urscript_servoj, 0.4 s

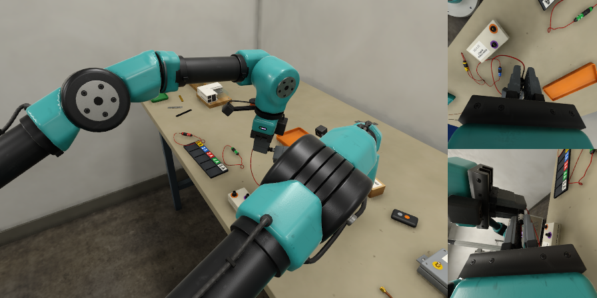R joints 10 66 48 62 102 126, 736 -175 139, -22 97 -1, 45 9 -89, 9. L joints -24 72 36 155 -85 131, 735 -126 151, -2 13 -99, 98 22 1, 11. Camera 165 -393 600, 67 45 -59, 54 -84 -4
servoj([0.1686, 1.1462, 0.8352, 1.0738, 1.7742, 2.2052]) # right
rq_move(231) # right
servoj([-0.4106, 1.2591, 0.6349, 2.7079, -1.4859, 2.2944]) # left
rq_move(226) # left

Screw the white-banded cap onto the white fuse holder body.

servoj([0.1683, 1.1382, 0.8419, 1.0880, 1.7823, 2.8670]) # right
rq_move(255) # right
servoj([-0.4111, 1.2590, 0.6349, 2.7065, -1.4870, 2.2964]) # left
rq_move(255) # left
